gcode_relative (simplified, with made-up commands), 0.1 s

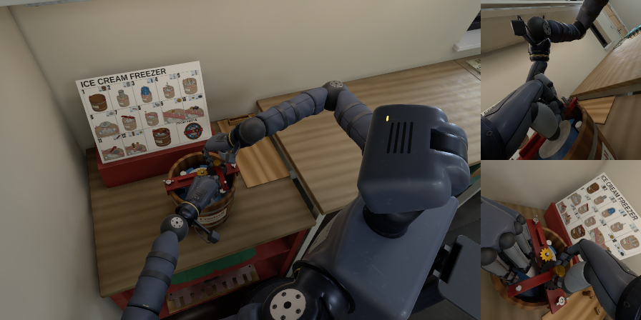R 529 -66 250, 0 0 -100, 96 26 0, 21, tips 14 29 124, 23 61 124, 7 68 127, -10 43 56, -22 42 51. L 462 -6 238, 15 -66 -74, -17 72 -68, 0, tips 21 -44 80, 17 -51 125, 6 -44 74, -10 -40 67, -22 -39 60. Base. Camera 101 396 1063, 36 -51 -78, -76 -64 6

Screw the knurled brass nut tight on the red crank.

T1 G91 G1 X-0.5 Y0.2 Z-0.2 A0.2 B-0.2 C-8.4 S3.8
T1 M100 (thumb) -1.2 -4.5 1.6
T1 M100 (index) 0.5 1.0 0.3
T1 M100 (middle) 0.6 4.6 2.4
